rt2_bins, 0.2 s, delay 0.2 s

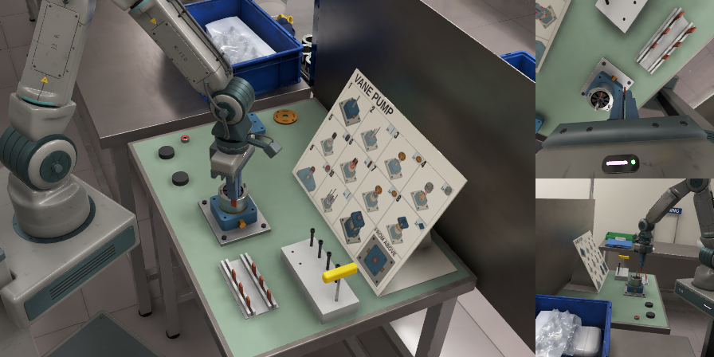R 313 -270 143, 0 0 -100, -96 -29 0, 3. Base. Camera -439 -954 1047, 60 47 -65, 63 -78 1

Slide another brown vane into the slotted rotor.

0 142 136 125 129 130 153 255 128 128 128
